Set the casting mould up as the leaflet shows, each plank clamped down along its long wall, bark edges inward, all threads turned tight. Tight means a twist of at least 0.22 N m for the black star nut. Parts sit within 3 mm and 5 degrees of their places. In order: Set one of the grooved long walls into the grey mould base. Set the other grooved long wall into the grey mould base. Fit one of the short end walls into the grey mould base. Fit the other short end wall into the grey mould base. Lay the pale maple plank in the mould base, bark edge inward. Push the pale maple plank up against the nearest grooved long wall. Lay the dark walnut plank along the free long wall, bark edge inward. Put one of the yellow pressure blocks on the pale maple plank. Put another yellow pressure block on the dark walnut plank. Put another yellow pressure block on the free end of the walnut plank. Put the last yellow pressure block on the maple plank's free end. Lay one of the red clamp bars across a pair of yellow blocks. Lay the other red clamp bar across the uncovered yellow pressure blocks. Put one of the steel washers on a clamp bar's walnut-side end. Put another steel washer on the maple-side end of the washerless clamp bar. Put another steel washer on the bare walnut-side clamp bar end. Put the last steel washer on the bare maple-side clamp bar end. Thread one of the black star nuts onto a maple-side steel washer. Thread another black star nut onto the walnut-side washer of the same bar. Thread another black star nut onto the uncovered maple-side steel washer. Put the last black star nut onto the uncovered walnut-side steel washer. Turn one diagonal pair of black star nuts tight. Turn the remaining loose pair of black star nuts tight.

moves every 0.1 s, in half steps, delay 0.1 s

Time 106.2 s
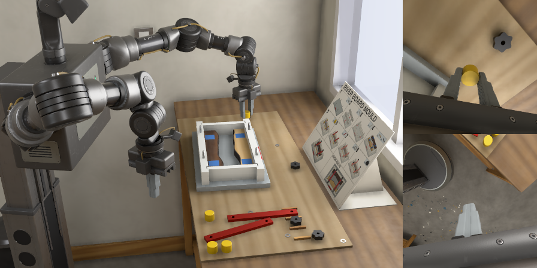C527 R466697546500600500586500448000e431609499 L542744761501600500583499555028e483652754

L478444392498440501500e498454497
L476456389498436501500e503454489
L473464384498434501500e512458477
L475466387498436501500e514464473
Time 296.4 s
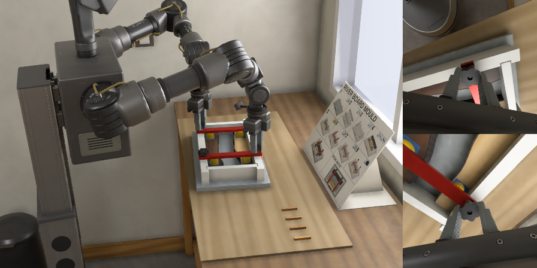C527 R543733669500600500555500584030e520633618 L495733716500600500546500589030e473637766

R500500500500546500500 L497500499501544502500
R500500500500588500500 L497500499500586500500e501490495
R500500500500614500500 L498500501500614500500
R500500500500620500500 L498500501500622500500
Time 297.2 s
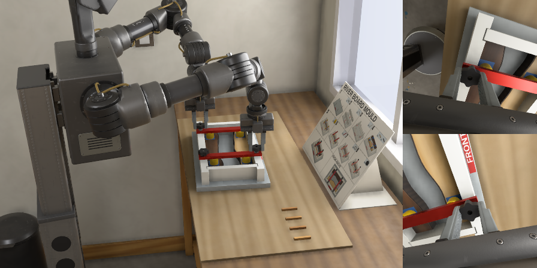C527 R543733669500600500599500489030e523641615 L495733716500600500600500500030e473635765

R500500500500620500500e500502500 L501500502500618500500
R500500500500620500500e499502503 L501500502500618500500
R500500500500620500500e499500503 L503500501500620500500
R500500500500622500500e500498500 L503500501500620500500
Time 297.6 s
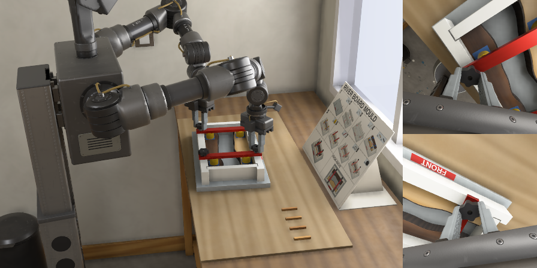C527 R543733669500600500568500427030e523643615 L494733716500600500576500435030e473633764

R500500500500622500500e500500500 L503500501500620500500
R500500500500622500500e500500500 L503500501500622500500
R500500500500620500500e500502500 L503500498500620500500
R500500500500622500500e500502500 L503500498500620500500
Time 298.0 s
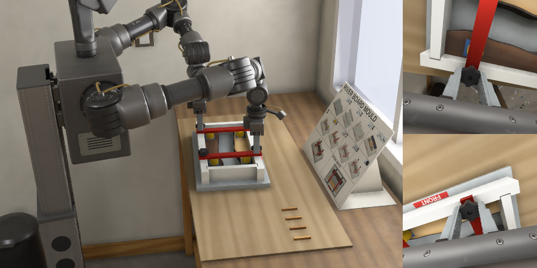C527 R543733669500600500493500400030e523643615 L494733716500600500505500400030e473632763

R500500500500622500500e501498497 L503500498500620500500
R500500500500620500500e501498497 L503500498500620500500
R500500500500620500500e501498497 L502500496500620500500
R500500500500620500500e501498497 L502500496500620500500
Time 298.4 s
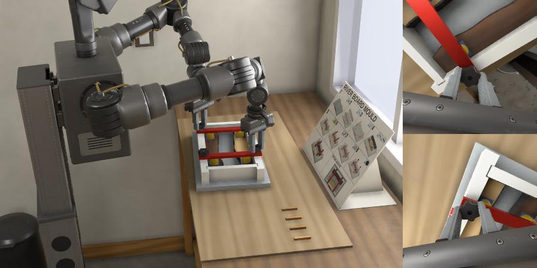C527 R543733669500600500416500446030e523643615 L494733716500600500424500436030e474630762

R500500500500620500500e501498497 L502500496500620500500
R500500500500620500500e500500500 L502500496500620500500
R500500500500622500500e500502500 L501500495500620500500
R500500500500622500500e502506496 L500500496500620500500
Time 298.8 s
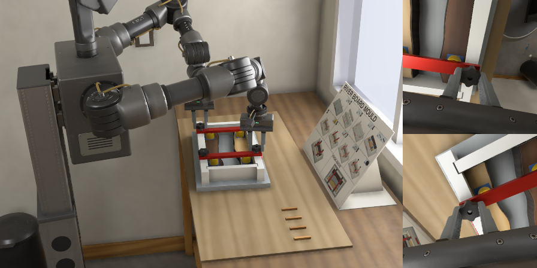C527 R543733669500600500401500514030e523643615 L495733716500600500400500501030e474628762

R500500500500622500500e500502500 L500500496500622500500
R500500500500612500500 L500500496500614500500
R500500500500574500500 L500500496500576500500
R500500500500534500500
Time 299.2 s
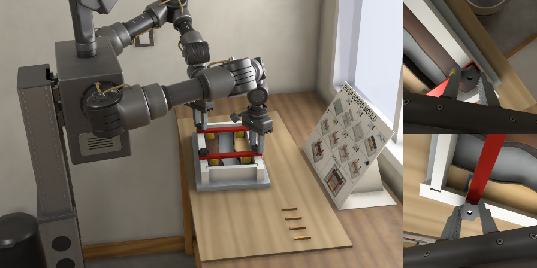C527 R543733669500600500450500587030e524644614 L495733716501600500439500579030e474627761

hold
hold
hold
R500500500500500500512 L498500497500500500512
hold
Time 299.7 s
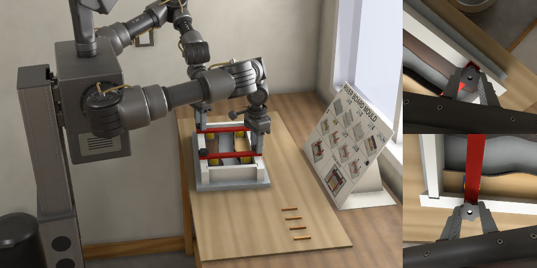C527 R543733669500600500464500593030e524645614 L495733716501600500451500587030e474627761

hold
hold
hold
hold
R499500498500474500500e498486501 L500498500500474500500
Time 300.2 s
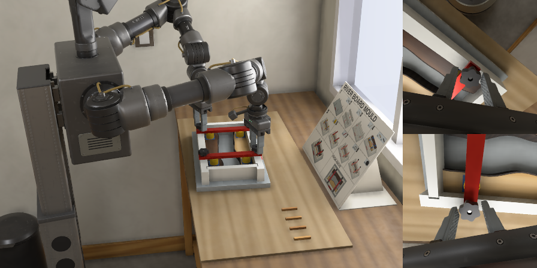C527 R543734669500600500464500593042e524645614 L495733716500600500451500587042e474627760

R499498498500428500500 L500498500500428500500e500500500
R500498500500388500500 L500500500500390500500
R498500501500372500500 L500500500500372500500
R500500500500372500500 L500500500500370500500e498508508
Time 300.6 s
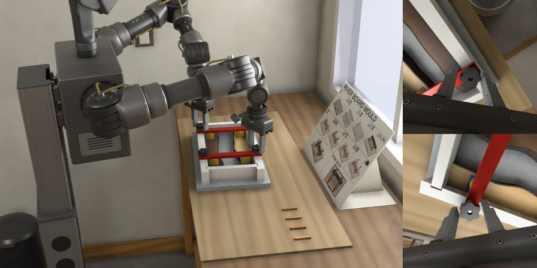C527 R543733669500600500430500571042e523642615 L495733716500600500421500561042e474627761

R500500500500372500500 L500500500500370500500
R500498500500372500500e488464512 L500500500500372500500e499506503
R499498498500372500500e491472508 L500500500500372500500
R499498498500372500500e495484503 L500498500500372500500
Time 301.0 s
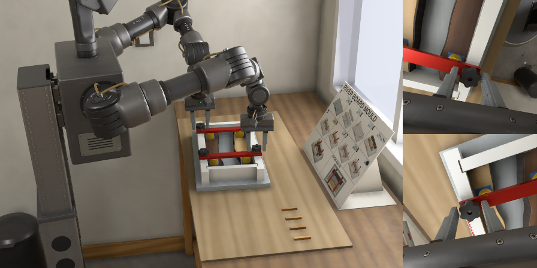C527 R543734669499600500400499502042e521636617 L495733716500600500401500488042e474629762

R500500500500372500500e498496501 L499500498500372500500
R500500500500372500500e500500500 L500500500500372500500
R500500500500372500500e500500500 L500500500500372500500
R500500500500370500500e502504499 L500500500500370500500
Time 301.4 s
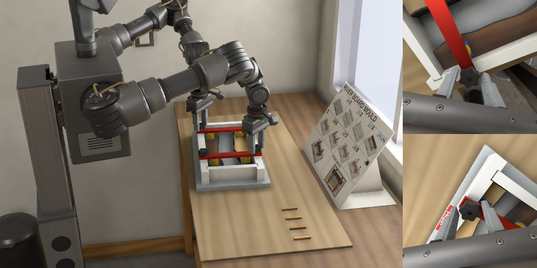C527 R543733669500600500442500418042e520634618 L495733716500600500454500411042e474631763

R500500500500372500500e502504499 L499500498502372499500
R500500500500372500500 L500500500502372499500
R500500500500370500500e498496501 L499500498500370500500
R500500500500372500500e501500497 L500500500500372500500
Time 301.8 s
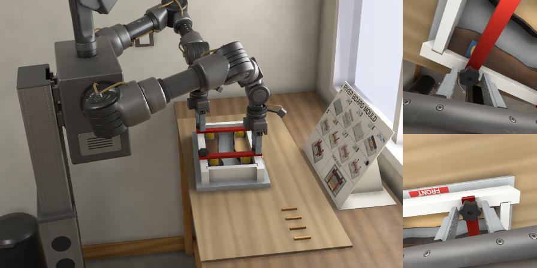C527 R543733669500600500515500401042e520634618 L495733716500600500528500404042e474633763

R500500500500372500500e502504496 L498500501500372500500
R500500500500370500500e502504496 L500498500500370500500
R500500500500370500500e501500497 L499500498500370500500
R499500498500372500500e500498500 L500500500500372500500
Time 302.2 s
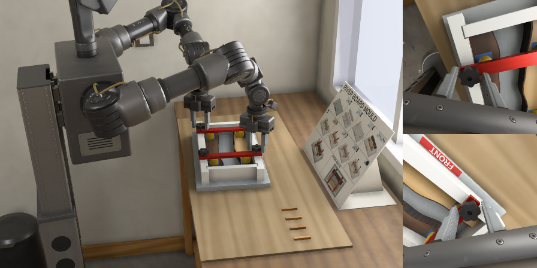C527 R544733669500600500591500458042e520634618 L495733716500600500596500470042e473635765

R500500500500372500500e499494498 L500500500500372500500
R500500500500370500500e502504499 L500500500500370500500
R500500500500370500500e500500500 L499500498500370500500
R499500498500398500500e502504499 L500500500500398500500
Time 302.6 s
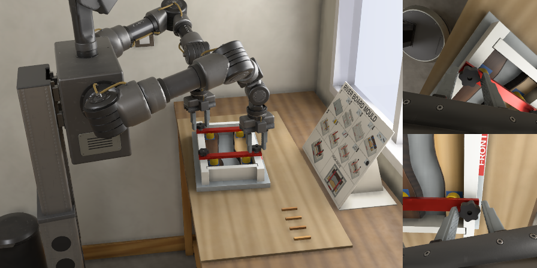C527 R544733669500600500591500542042e520634618 L495733716500600500584500554042e473636766

R500498500500444500500 L500500500500446500500
L500500500500482500500
hold
hold
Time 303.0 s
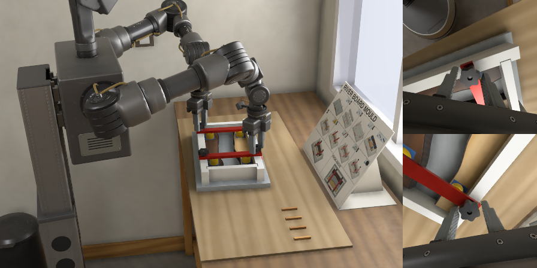C527 R544733669500600500562500579042e521634617 L495733716500600500551500586042e473637766

R500500500500500500460 L499500498500502500460
R499500498500500500460 L499500498500500500460
R499500498500500500460 L500500500500500500460
R500500500500502500469 L498500501500500500469
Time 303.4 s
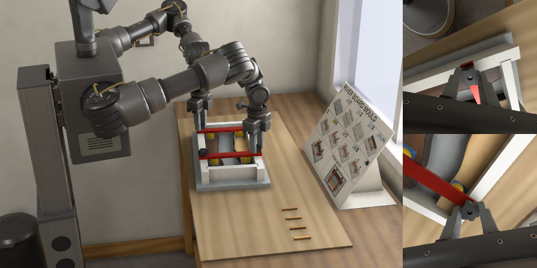C527 R543733669500600500562500579031e521634618 L495733716500600500551500586031e473637766

R500500500500508500500 L497500499500508500500
R500500500500548500500 L497500499501548502500
R500500500500594500500 L497500499501594502500e502490496
R500500500500622500500 L500500500500622500500
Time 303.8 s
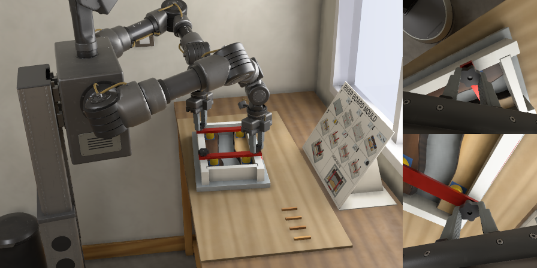C527 R543733669500600500576500565030e521635617 L495733716500600500567500575030e473637766

R500500500500630500500 L500500500500628500500e501486495
R500500500500630500500 L500500500500630500500
R500500500500628500500 L500500500500628500500
R500500500500628500500e504518495 L500500500500628500500e501490495
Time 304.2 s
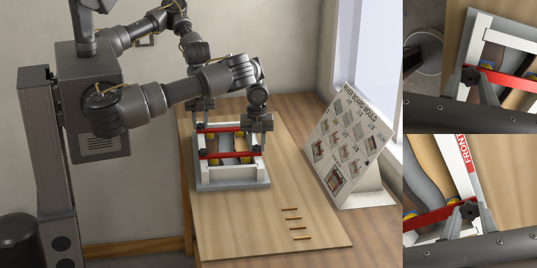C527 R543733669500600500599500483030e523641615 L495733716500600500600500497030e473635765

R500500500500628500500e500502500 L501500502500628500500
R500500500500630500500e500500500 L501500502500630500500
R500500500500628500500e500500500 L503500501500628500500
R500500500500628500500e500500500 L503500501500628500500
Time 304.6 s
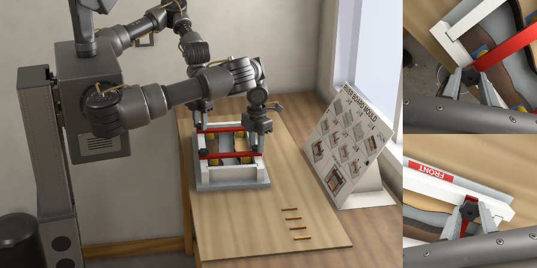C527 R543734669500600500550500414030e523643615 L494733716500600500562500422030e473633764

R500500500500628500500e500500500 L503500501500628500500
R500500500500630500500e500500500 L503500501500628500500
R500500500500630500500e500498500 L503500498500628500500
R500500500500630500500e500500500 L503500498500630500500
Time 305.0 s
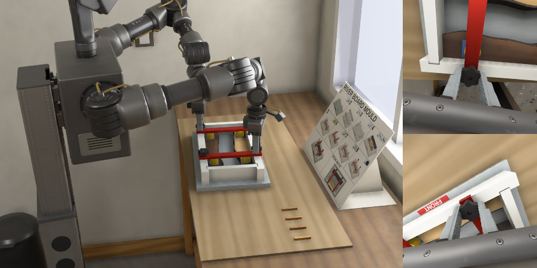C527 R543734669500600500466500406030e523644615 L494734716500600500481500402030e473631763

R500500500500628500500e500500500 L503500498500630500500
R500500500500628500500e500502500 L503500498500628500500
R500500500500628500500e500500500 L502500496500628500500
R500500500500628500500e500500500 L502500496500628500500
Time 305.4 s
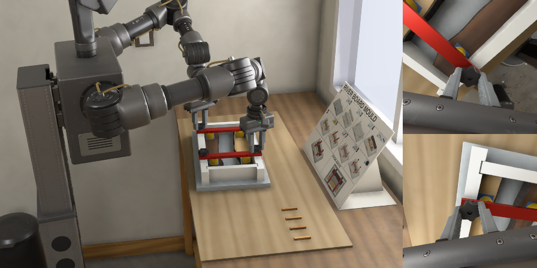C527 R543734669500600500410500456030e523644615 L494734716500600500418500443030e474630762

R500500500500630500500e500498500 L502500496500630500500
R500500500500630500500e501498497 L502500496500628500500
R500500500500628500500e500504500 L500500496500628500500
R500500500500630500500e500502500 L500500496500628500500
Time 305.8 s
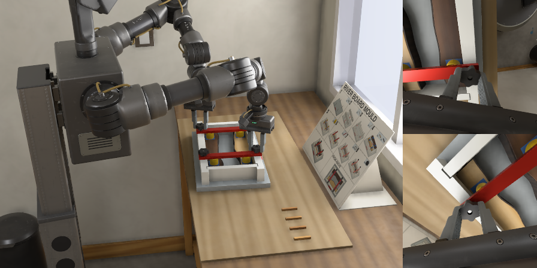C527 R543734669500600500414500551030e523644615 L495734716500600500407500537030e474628761

R500500500500620500500 L500500496500620500500
R500500500500580500500 L500500496500580500500
R500500500500534500500 L498500497500536500500
hold
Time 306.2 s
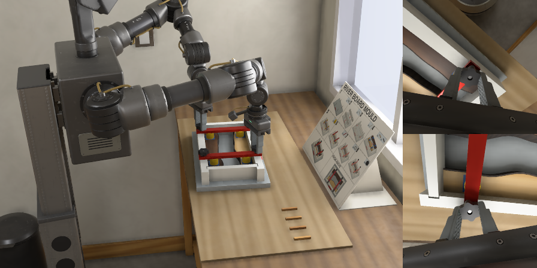C527 R544734669500600500464500593030e524645614 L495734716500600500450500587030e474626760

hold
R500500500500500500500
R500500500500500500512 L498500497500498500512
hold
hold
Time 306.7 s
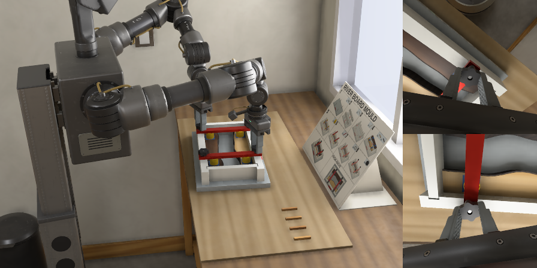C527 R544734669500600500465500594030e524646614 L495734716500600500451500587030e474626760

L500498500500500500500
hold
hold
R499500498500474500500 L500500500500474500500
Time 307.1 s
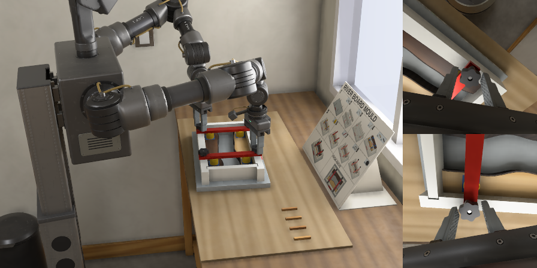C527 R544734669500600500465500594042e524646614 L495734716500600500451500587042e474626760

R499500498500428500500e496478505 L500500500500428500500
R500498500500390500500 L499500498500388500500
R498498501500374500500 L500500500500372500500
R500498500500372500500 L498500501500372500500e499508505
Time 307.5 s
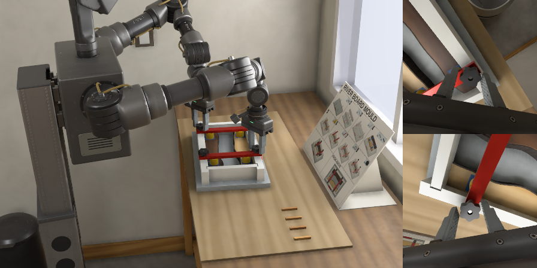C527 R544734669500600500439500579042e523642615 L495733716500600500428500569042e474627761

R499500498500370500500 L500500500500372500500
R500500500500372500500e488466512 L500500500500372500500
R499500498500372500500 L500500500500370500500
R500498500500372500500e492482507 L500500500502370499500e501506502
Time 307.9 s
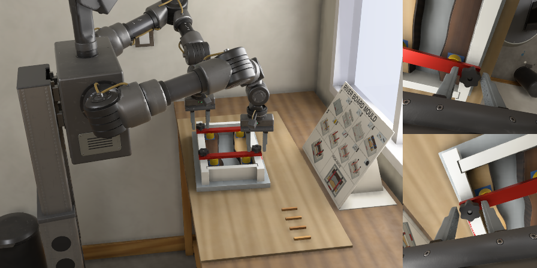C527 R543734669500600500400500494042e521637617 L495734716500600500402500479042e474629762

R500498500500372500500e498496501 L500500500502372499500
R500500500500370500500e501506502 L499500498500372500500
R502500499500372500500e501500497 L499500498500374500500
R500500500500372500500e500500500 L499500498500372500500
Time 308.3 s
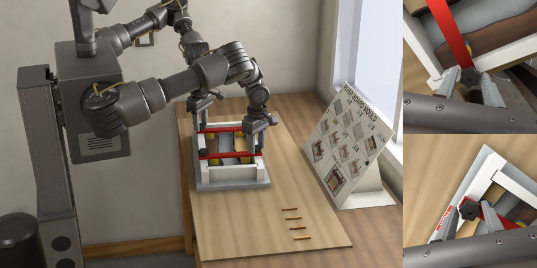C527 R543734669500600500441500419042e521635618 L495734716500600500454500411042e474631763

R498500501500372500500e500500500 L500500500502372499500
R498500501500370500500e500500500 L500500500500370500500
R500500500500370500500e500500500 L500500500500370500500
R502500499500372500500e500500500 L500500500500370500500
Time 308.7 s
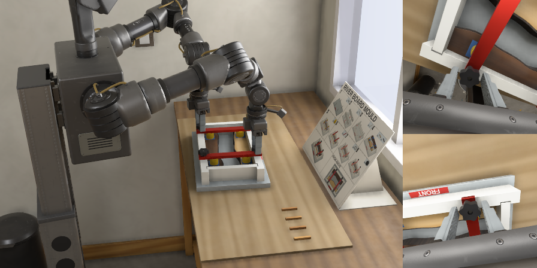C527 R543734669500600500513500401042e520635618 L495734716500600500528500404042e474633764

R500500500500372500500e501500497 L500500500502372499500
R499500498500370500500e500500500 L500498500500370500500
R499500498500372500500e500500500 L499500498500372500500
R500500500500374500500e501500497 L500500500500372500500
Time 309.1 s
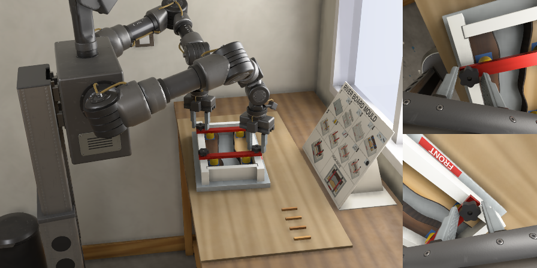C527 R543734669500600500590500456042e520635618 L495734716500600500596500470042e473635764

R500500500500372500500e500498500 L500500500500372500500
R500500500500370500500e500498500 L500500500500370500500
R500498500500370500500e501500497 L499500498500370500500
R500500500500398500500e502506496 L499500498500398500500
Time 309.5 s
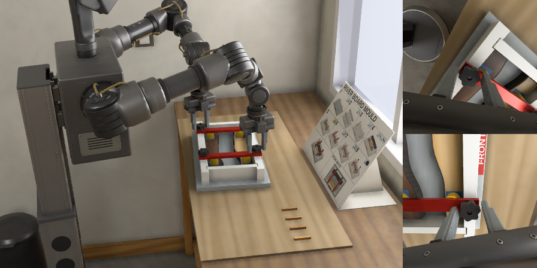C527 R544734669500600500592500540042e520634618 L495734716500600500584500554042e473636765

R500500500500442500500 L500498500500444500500
hold
L500500500500498500500
hold
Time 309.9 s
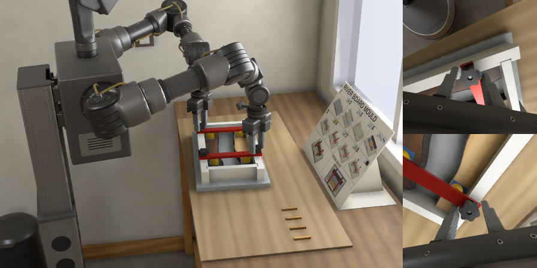C527 R544734669501600500563500577042e521635618 L495733716500600500551500586042e473637766

R499500498500502500460 L499500498500500500460
R499500498500500500460 L499500498500500500460
R499500498500500500460 L500500500500500500460
R500500500500500500463 L500500500500500500464
hold
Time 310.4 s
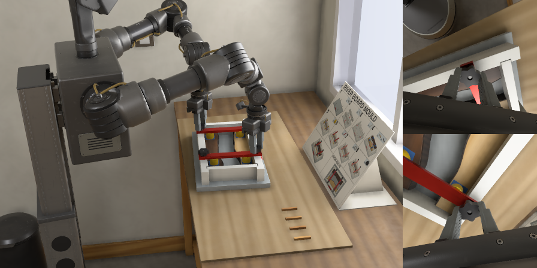C527 R543734669500600500564500577031e521635617 L495734716500600500551500586030e473637766

hold
R500500500500508500500 L499500498500508500500
R500500500500548500500 L499500498500548500500
R500500500500594500500 L499500498500594500500e500492500
R500500500500622500500 L500500500500622500500
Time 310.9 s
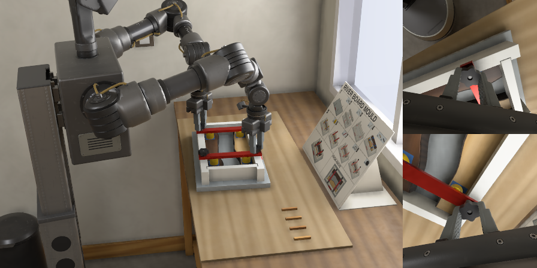C527 R543734669500600500572500570030e521636617 L495734716500600500560500580030e473637766

R500500500500628500500 L500500500500628500500
R500500500500630500500 L500500500500628500500e501488495
R500500500500630500500 L500500500500628500500
R500500500500628500500e504516495 L500500500500628500500
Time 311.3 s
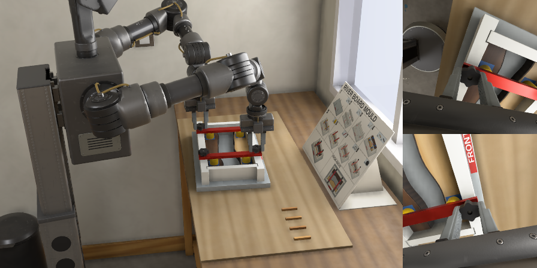C527 R543734669500600500600500493030e523642615 L495734716500600500600500508030e473636765

R500500500500626500500e500500500 L500500500500628500500
R500500500500628500500e501496497 L501500502500628500500
R500500500500628500500e500502500 L503500501500628500500
R500500500500630500500e501498497 L503500501500630500500
